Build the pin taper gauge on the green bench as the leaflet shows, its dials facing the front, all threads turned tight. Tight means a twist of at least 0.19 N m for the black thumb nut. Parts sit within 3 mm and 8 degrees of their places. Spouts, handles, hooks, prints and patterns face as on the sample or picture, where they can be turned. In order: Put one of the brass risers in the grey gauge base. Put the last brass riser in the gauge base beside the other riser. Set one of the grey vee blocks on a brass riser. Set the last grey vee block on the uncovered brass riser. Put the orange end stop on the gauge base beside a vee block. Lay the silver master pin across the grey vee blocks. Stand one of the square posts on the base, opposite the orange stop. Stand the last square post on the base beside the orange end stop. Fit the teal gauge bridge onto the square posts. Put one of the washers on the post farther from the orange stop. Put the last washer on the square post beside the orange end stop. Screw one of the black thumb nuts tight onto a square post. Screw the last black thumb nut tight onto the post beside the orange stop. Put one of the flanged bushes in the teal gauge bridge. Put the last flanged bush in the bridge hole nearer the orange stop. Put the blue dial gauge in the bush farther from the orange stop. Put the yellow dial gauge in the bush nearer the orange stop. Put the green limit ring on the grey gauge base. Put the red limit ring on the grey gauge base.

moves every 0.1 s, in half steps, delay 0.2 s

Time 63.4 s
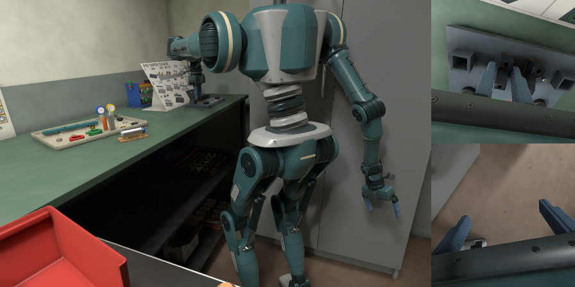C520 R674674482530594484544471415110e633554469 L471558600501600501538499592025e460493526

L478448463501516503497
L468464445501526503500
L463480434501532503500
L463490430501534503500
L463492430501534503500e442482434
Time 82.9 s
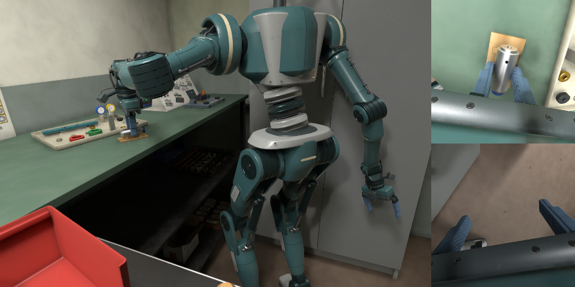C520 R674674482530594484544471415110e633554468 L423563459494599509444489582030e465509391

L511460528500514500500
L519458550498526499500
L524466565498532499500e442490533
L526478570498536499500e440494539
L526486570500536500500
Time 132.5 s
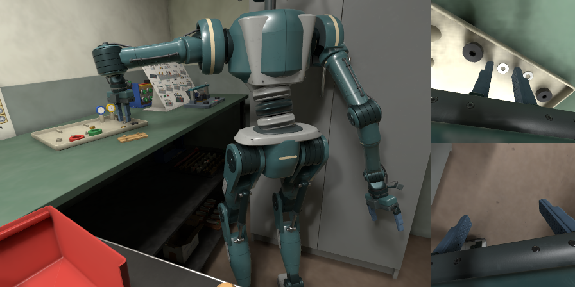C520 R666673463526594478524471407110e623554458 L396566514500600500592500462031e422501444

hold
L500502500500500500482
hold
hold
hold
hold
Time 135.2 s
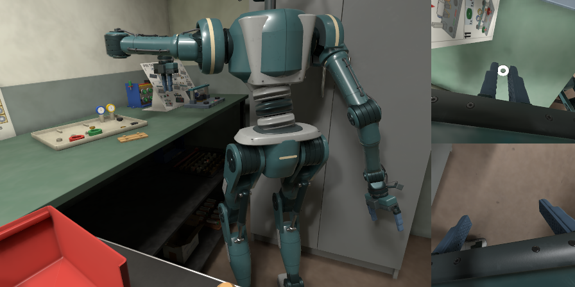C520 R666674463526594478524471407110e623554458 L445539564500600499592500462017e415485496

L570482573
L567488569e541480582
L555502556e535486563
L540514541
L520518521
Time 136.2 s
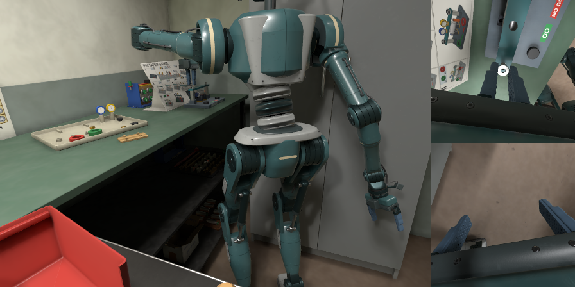C520 R666674463526594478524471407110e623554458 L465538586500600500592499462017e426481522

L500500500
L500502500
L500506500
L500510500
L500510500
L500510500
L500512500
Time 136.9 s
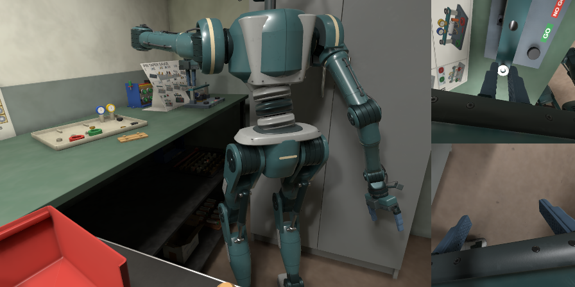C520 R666674463526594478524471407110e623554458 L465540586500600499592499462017e426482522

L500512500
L500510500
L500508500
hold
hold
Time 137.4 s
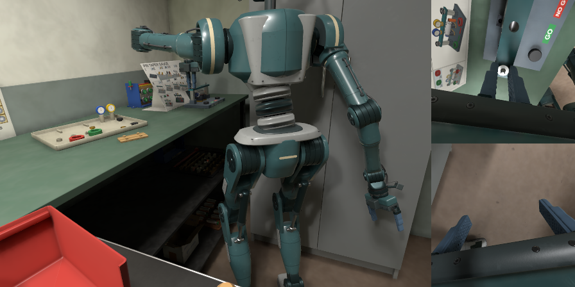C520 R666674463526594478524471407110e623554458 L465543586500600499592499462017e426483522

hold
L500500500500500500510
hold
hold
hold
hold
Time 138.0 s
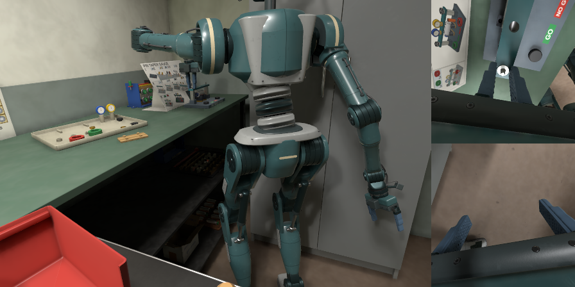C520 R666674463526594478524471407110e623554458 L465543586500600500592499462027e426483522

hold
L497486497
L491474490
L473476466
L455488439
L440500423
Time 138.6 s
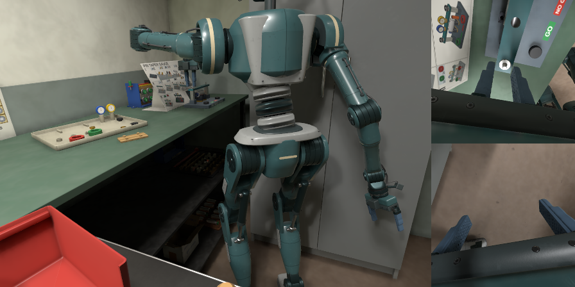C520 R666674463526594478524471407110e623554458 L463539582500600500592500462027e424482518

L435510419e462510406
L436518417
L438520418
L438522418
L438522418
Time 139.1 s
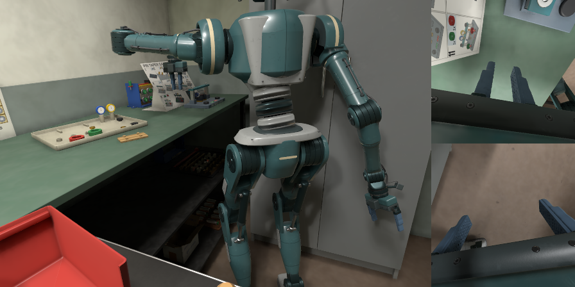C520 R666674463526594478524471407110e623554458 L446541560500600500592500462027e414487492

L436522417
L436522417
L435522419
L437524420
L437524420
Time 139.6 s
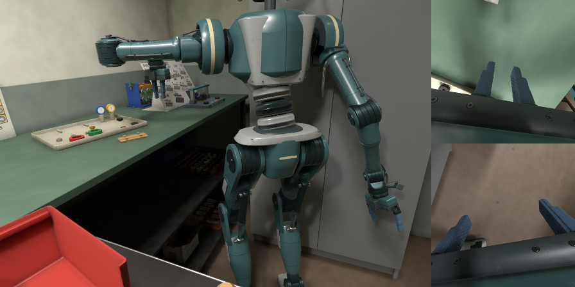C520 R666674463526594478524471407110e623554458 L426548535500600500592500462027e415496464

L437524420
L437528420e536526419
L440530423500500500500e536524435
L450534435
L462536453
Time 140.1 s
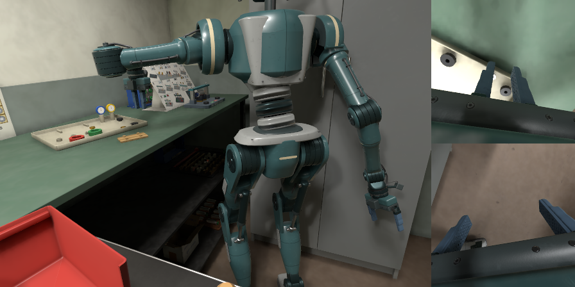C520 R666673463526594478524471407110e623554458 L411555515500600500592500462027e424502441

L480530475
L493518491
L498508499
hold
hold
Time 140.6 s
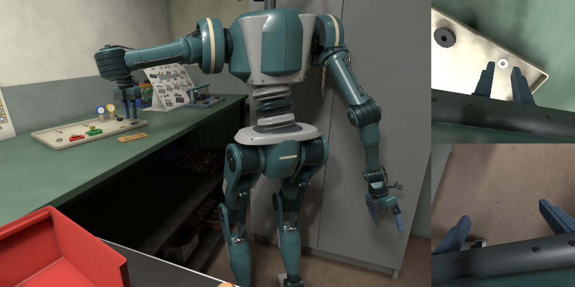C520 R666674463526594478524471407110e623554458 L406561508500600500592500462027e427503436

L502500501
L502502501
L500518500
L500530500
L500526500
L500514500
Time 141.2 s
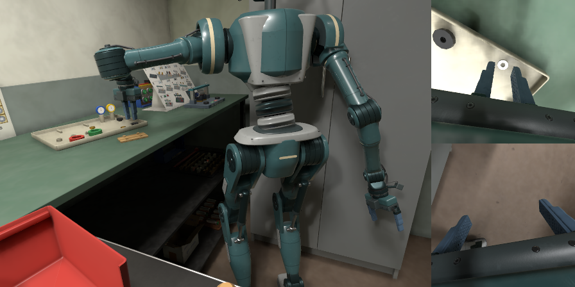C520 R666674463526594478524471407110e623554458 L406564508500600500592500462027e426502437

L500506500
hold
hold
L500500500500500500486
hold
hold
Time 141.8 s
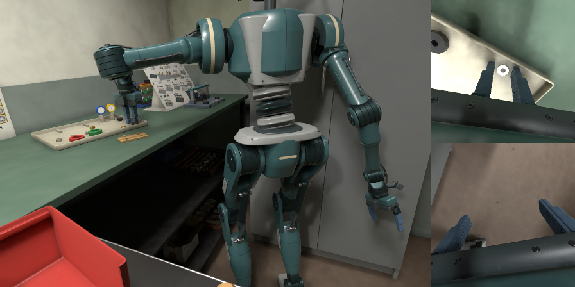C520 R666674463526594478524471407110e623554458 L406566508500600500592500462024e426502437

hold
hold
L500500500500500500494
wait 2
L500484500e502510501
L501466503
L511446517
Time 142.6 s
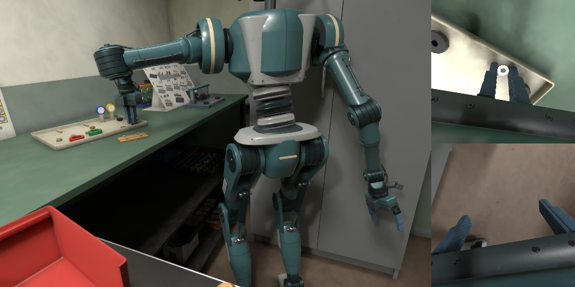C520 R666673463526594478524471407110e623554458 L406565508500600500592500462018e426503437

L525436535
L539440558
L550454575
L556466586
L558474589
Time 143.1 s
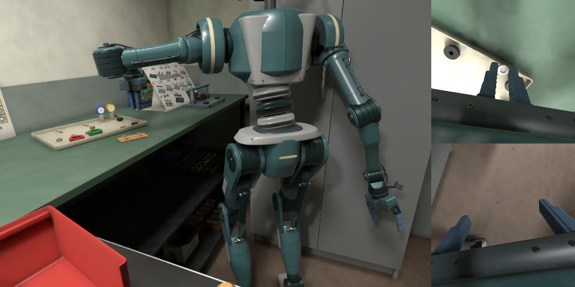C520 R666674463526594478524471407110e623554459 L415550523500600500592500462018e421500446

L558478589
L559480590
L559482590
L559482592
L559482592
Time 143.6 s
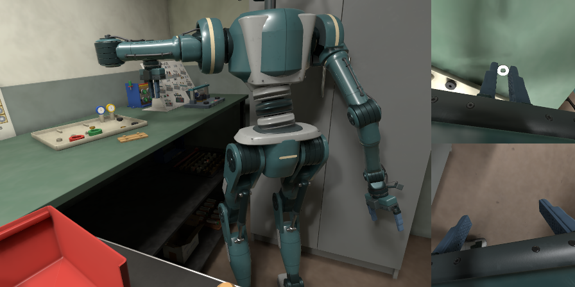C520 R666674463526594478524471407110e623554459 L430544545500600499592499462018e413493473

L559480590e509468602
L559480590e518466602
L558480589
L558482589
L559482590
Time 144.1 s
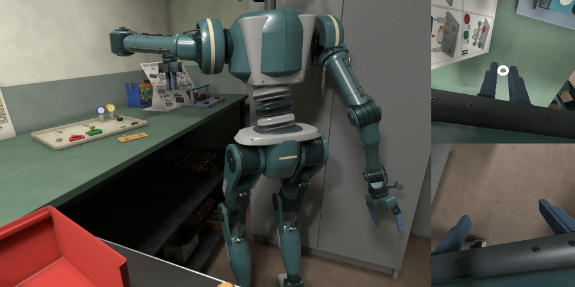C520 R666673463526594478524471407110e623554458 L448539573501600499592499462018e417484501

L559482590
L559480592
L559480592e565480587
L559482590
L559482590
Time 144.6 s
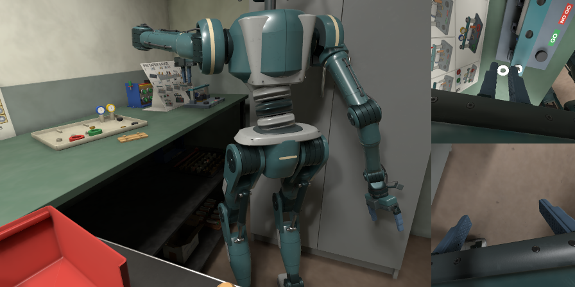C520 R666673463526594478524471407110e623554458 L462534595501600499592499462018e431480527

L559488592
L559494592
L556504588
L542522568
L526538542
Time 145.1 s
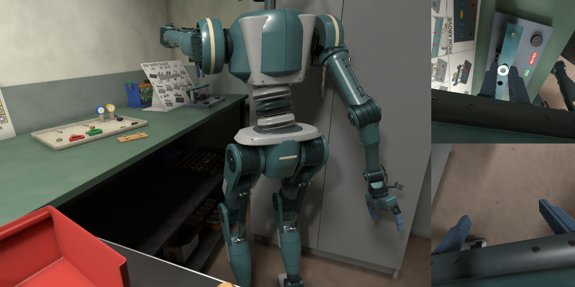C520 R666674463526594478524471407110e623554458 L480533622501600499592499462018e457480548

L507532520
L500518506
hold
hold
hold
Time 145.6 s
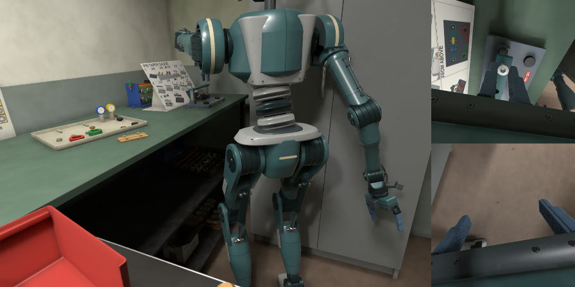C520 R666674463526594478524471407110e623554458 L482538625501600500592499462018e465485552

L500502500
L499502497
L499506497499500502500
L498508499
L502512501
L500512500
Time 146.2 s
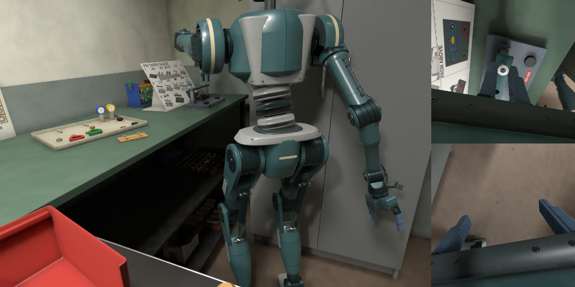C520 R666674463526594478524471407110e623554458 L481540625500600500592500462018e465485552

L500512500
L500510500
L500510500
L500508500
hold
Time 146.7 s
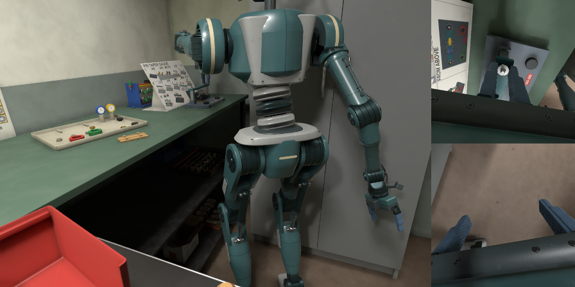C520 R666674463526594478524471407110e623554458 L482543625500600500592500462018e464487552

hold
L500500500500500500510
L500500500500500500509
hold
hold
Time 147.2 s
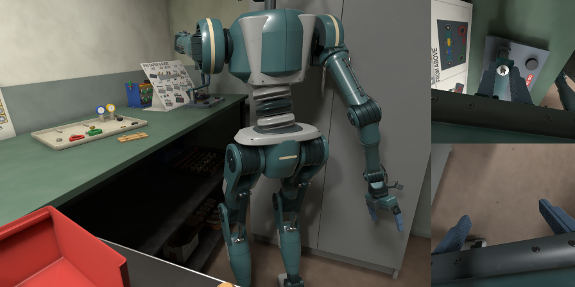C520 R666674463526594478524471407110e623554458 L482543625500600500592500462027e464487552

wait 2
L500486500e500488496
L498468495500498500512e494476493
L487450478500494500500
L476444456500490500500
L462456433500486500500
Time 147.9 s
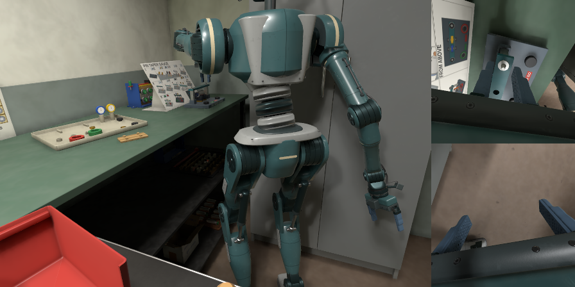C520 R666674463526594478524471407110e623554458 L480535622500600500593500464039e461483551

L453476417500482500500
L448494409500478500500e404486428
L448506407498478499500e414492423
L450512408498478499500e423502423
L448516407498478499500e429508418
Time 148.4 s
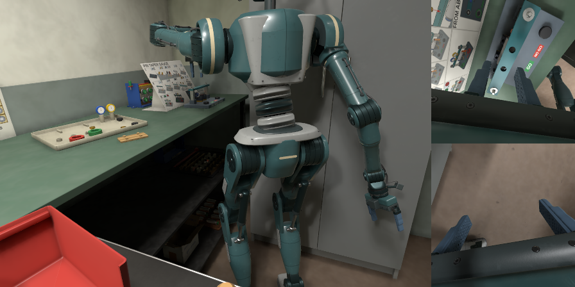C520 R666674463526594478524471407110e623554458 L469531602500600500598500480039e437477534

L448514407500480500500e437510415
L448516407498480499500e444516414
L448516407498478499500e451514410
L448514409498478499500e457518406
L449514409498478499500e464522404
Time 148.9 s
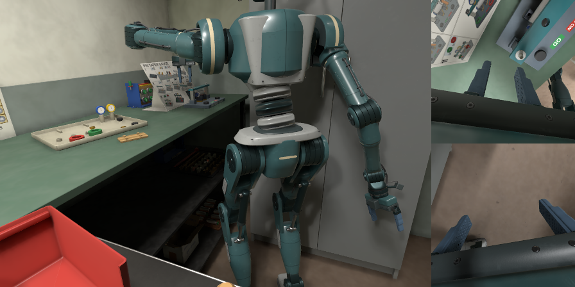C520 R666673463526594478524471407110e623554458 L455535576500600500600500500039e420480510

L449514409500478500500
L449516409500480500500
L449514409498480499500
L449514409498478499500
L449514409499478502500
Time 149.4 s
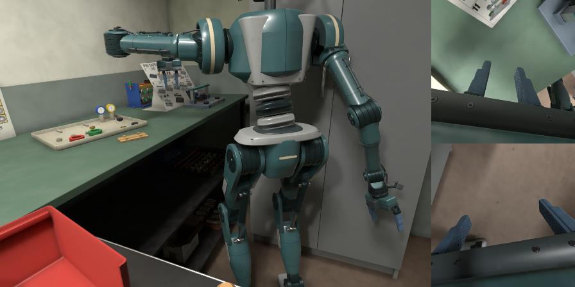C520 R666674463526594478524471407110e623554458 L440539549501600500598499522039e413489482

L449514409497480501500
L449514409498480499500
L449514409500480500500
L449514409500478500500e540542404
L451518410498478499500
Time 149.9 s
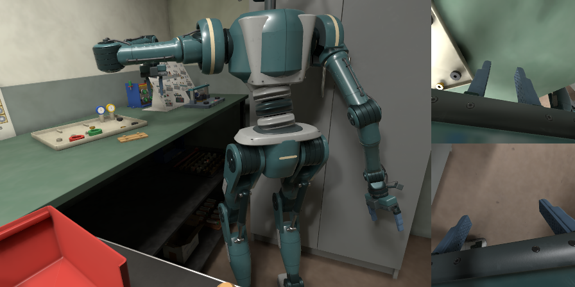C520 R666673463526594478524471407110e623554458 L427542526500600500592500539039e418500453

L452526413498480499500e549522418
L454538415497482501500e551510423
L457546423500482500500
L470554445500486500500
L482556469500492500500
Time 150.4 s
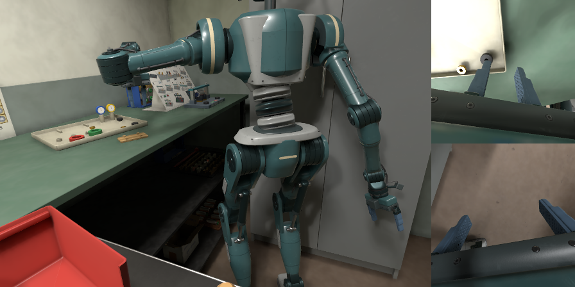C520 R666674463526594478524471407110e623554458 L414552501501600500582499557039e432506430

L492542486
L497522497
L500508500
hold
L500500500
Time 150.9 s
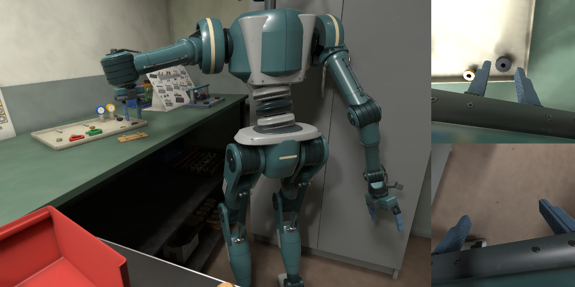C520 R666674463526594478524471407110e623554458 L412560498501600500581500558039e435506427

hold
L500502500
L500514500
L500528500e502508501
L500526500
L499514502
L499506502
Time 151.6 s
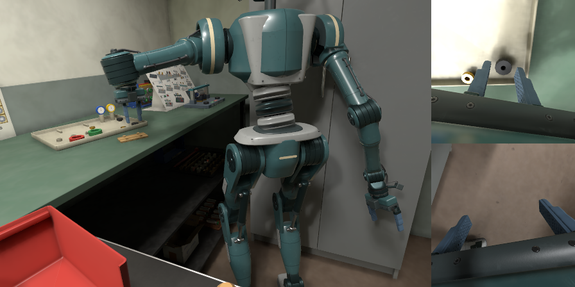C520 R666673463526594478524471407110e623554459 L412564498501600500581500558039e435507427

L500502500
hold
L500500500500502500479
hold
hold
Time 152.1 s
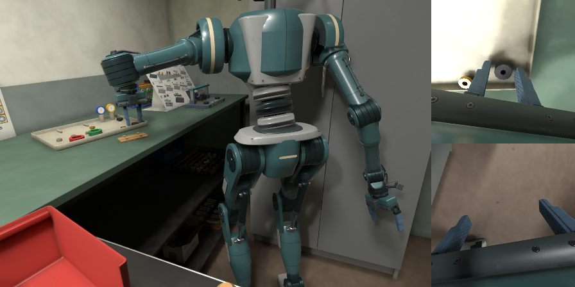C520 R666674463526594478524471407110e623554459 L412565498501600500582500558034e435507427

hold
hold
hold
L500484500
L503466503499498502500
L514452520499492502500
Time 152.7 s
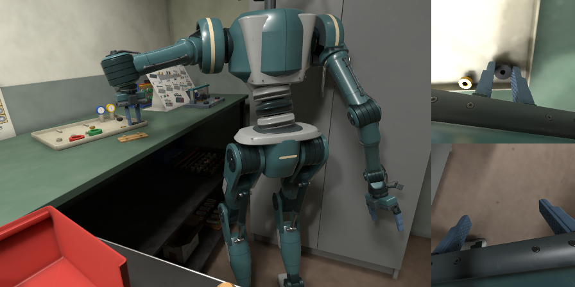C520 R666674463526594478524471407110e623554459 L412565498501600500582500558026e435507427

L526446542500484500500
L539450565500478500500e458496548
L547460576500474500500e450492568
L551468584501470498500e447482580
L552472587501468498500e449474585
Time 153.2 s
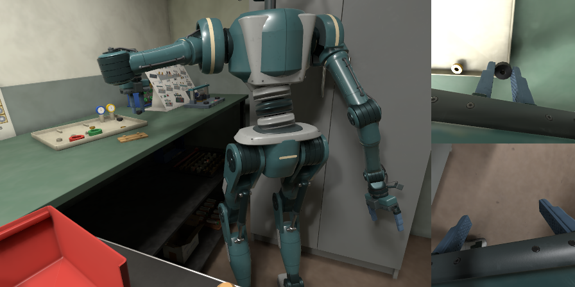C520 R666674463526594478524471407110e623554458 L420551511500600499572501570026e426505437

L554474588500468500500
L554474588502470501500
L552476587503470499500
L552476587501468498500
L552476587500468500500
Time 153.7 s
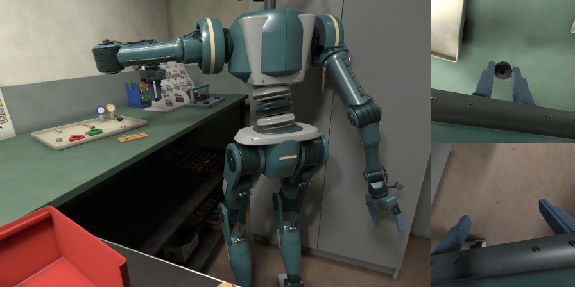C520 R666674463526594478524471407110e623554458 L433544533500600500551500586026e415495464

L554476588502470501500
L554476588503470499500
L554474588501468498500e516460603
L552476587500468500500
L552476587502470501500
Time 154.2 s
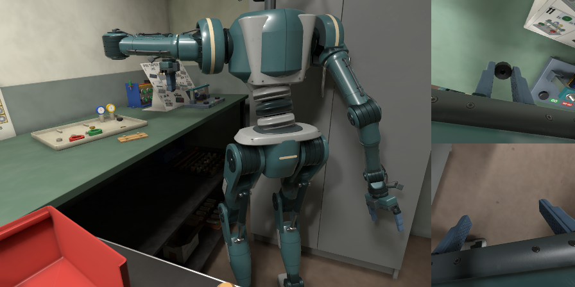C520 R666674463526594478524471407110e623554458 L448538557501600500524500597026e415485493

L554482588503470499500
L553488585503470499500
L543502571500476500500
L530514550500482500500
L514516525
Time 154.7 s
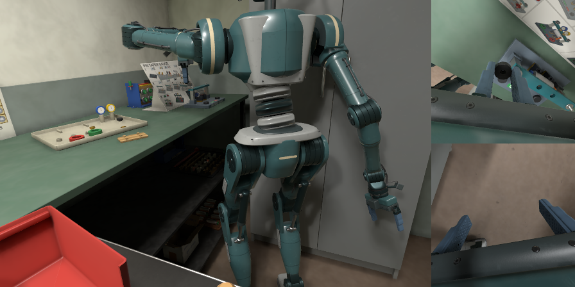C520 R666673463526594478524471407110e623554458 L462533581501600500496500600026e425479518

L503512508
L500506500
hold
hold
hold
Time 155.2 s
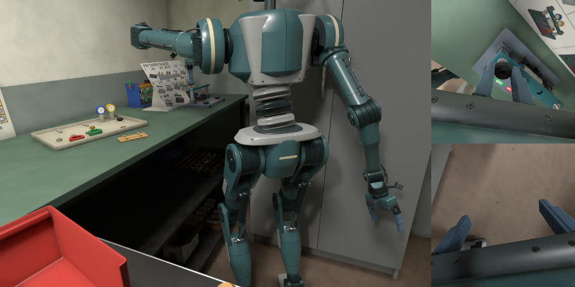C520 R666674463526594478524471407110e623554458 L465536586501600500490500599026e426480521

L499504497
L499506497
L500510500
L500510500
L500512500e499498497
L500512500
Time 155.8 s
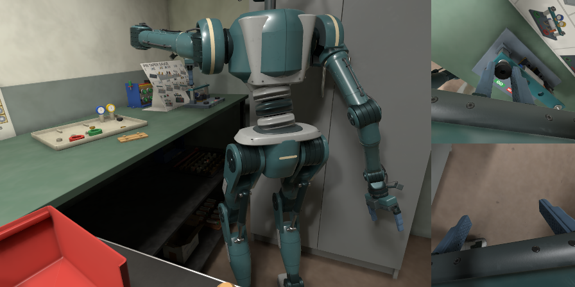C520 R666674463526594478524471407110e623554458 L465538585501600500490500600026e426481521

L500512500
L500512500
L500500500
hold
hold
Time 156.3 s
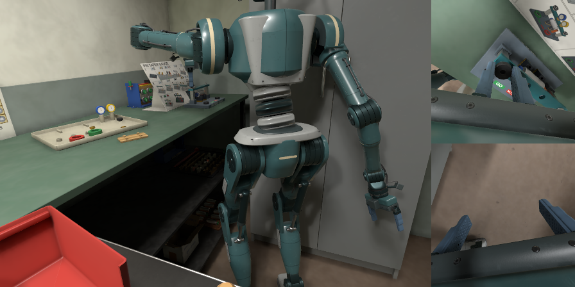C520 R666674463526594478524471407110e623554458 L465540585501600500490500600026e426481521

hold
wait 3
L501502498
L501504498500506500500
L501504498500542500500
L500504500500584500500
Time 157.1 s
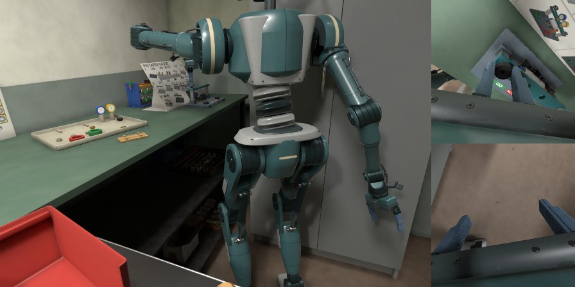C520 R666674463526594478524471407110e623554458 L465540585501600500496500600026e426481521

L498504499500602500500e498506499
L498504499500606500500
L501504498500606500500
L501504498499606502500e500502500
L501504498499606502500
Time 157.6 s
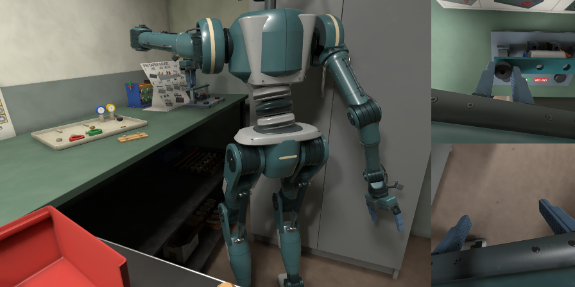C520 R666674463526594478524471407110e623554458 L465540585501600501578499562026e426483521

L498504499500606500500
L498504499498606499500
L498504499499606502500e501502503
L499504497499606502500
L499504497499606502500
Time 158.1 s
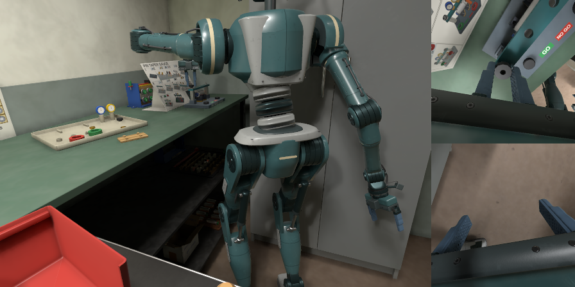C520 R666674463526594478524471407110e623554458 L465540585501600501595499469026e426484521

L498504499499606502500
L498504499499606502500e500502500
L498504499499606502500
L498504499499606502500
L498504499499606502500e501502503
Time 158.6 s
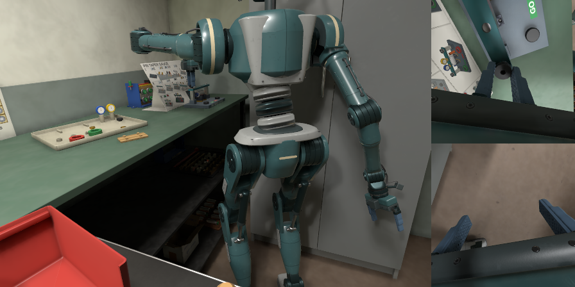C520 R666674463526594478524471407110e623554458 L465540585501600501537500407026e425485521

L498504499499606502500
L498504499499606502500
L498504499500606500500e500500500
L498504499500606500500
L497504501499606502500
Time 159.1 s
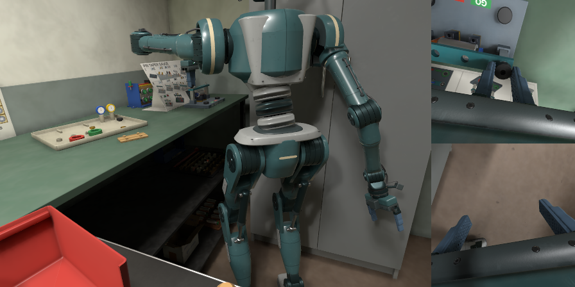C520 R666674463526594478524471407110e623554458 L465540585501600500434501425026e425485521

L497504501499604502500
L498504499500604500500
L498504499500606500500e500500500
L498504499499598502500
L500502500500562500500
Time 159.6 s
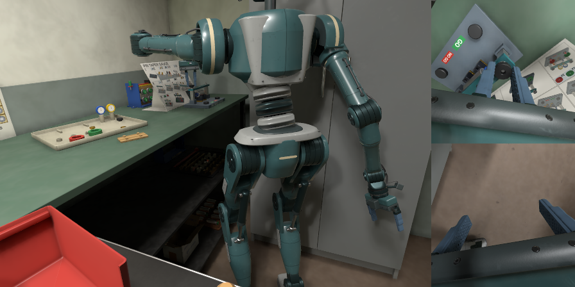C520 R666674463526594478524471407110e623554458 L465540585501600500401501512026e425487521

L500502500500524500500
hold
hold
L500502500500500500510
L500502500500500500508
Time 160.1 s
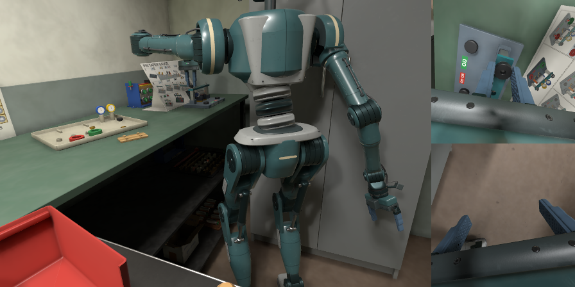C520 R666674463526594478524471407110e623554458 L465540585501600500405501531026e425487521

hold
hold
L500500500500492500500
L498500499500454500500
L498500499500414500500
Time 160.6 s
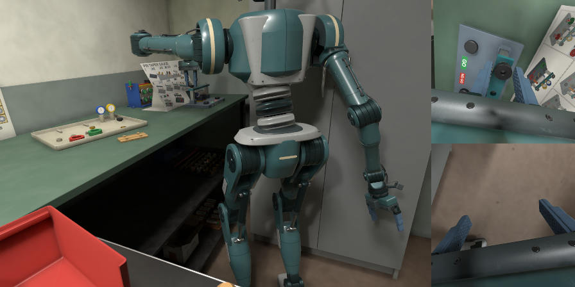C520 R666673463526594478524471407110e623554458 L465540585501600500404501528034e425487521

L500500500500396500500e499494497
L502500501500394500500
L502500501500394500500
L500500500500392500500e502492501
L498500499501392498500
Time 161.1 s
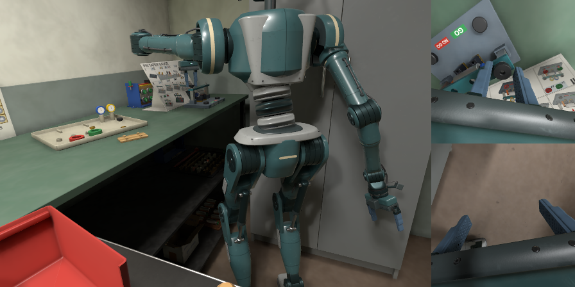C520 R666674463526594478524471407110e623554458 L465540585500600500419500442034e425486521

L500500500501392498500
L500500500500392500500
L499500502500394500500e503494503
L500500500500394500500
L500500500501392498500
